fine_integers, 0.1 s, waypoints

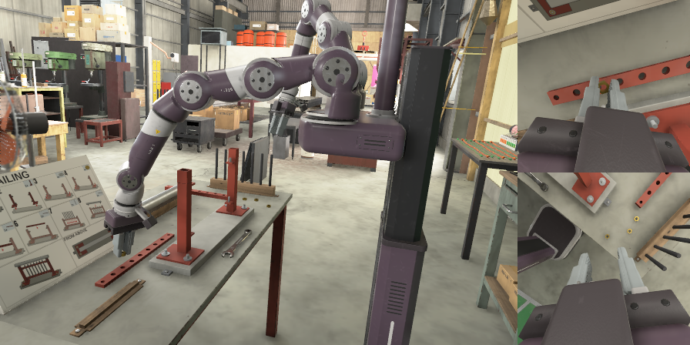R 336 -416 321, 19 25 -95, 75 -66 -2, 40. L 577 268 53, 20 -7 -98, -43 -90 -3, 16. Base. Camera -32 1077 527, 27 -93 -24, -96 -29 5
33589,-41586,32101,-26948,-12231,-4255,4036,57712,26820,5322,30229,-6928,3368,1607,0,0,0

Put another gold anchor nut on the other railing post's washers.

37391,-42392,24651,-28272,-10116,-4123,4036,53604,27310,6691,27338,-13566,2383,24,-9,-16,-8
